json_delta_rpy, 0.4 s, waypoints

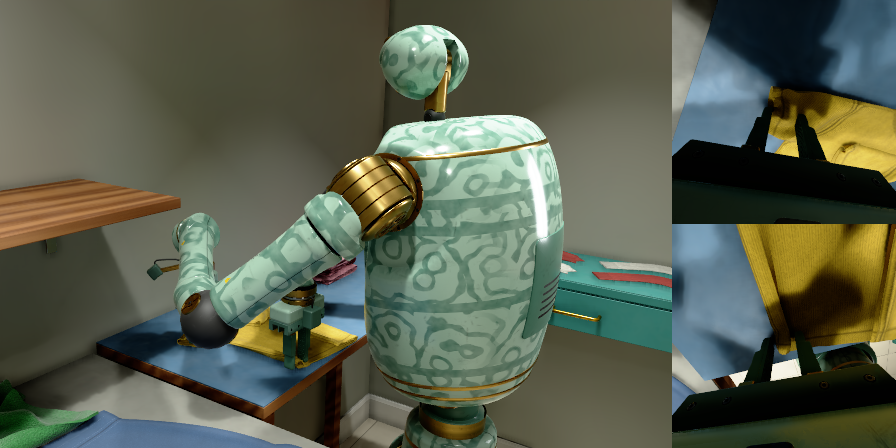R 272 135 17, 0 0 -100, -6 -100 0, 29. L 494 168 22, 0 0 -100, 37 -93 0, 32. Base. Camera -347 1035 566, 50 -83 -25, -85 -52 4

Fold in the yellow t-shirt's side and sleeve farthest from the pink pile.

{"right": {"position": {"x": 0.2, "y": -0.8, "z": -0.6}, "grip": 0.17}, "left": {"position": {"x": 0.2, "y": -0.8, "z": -0.8}}}
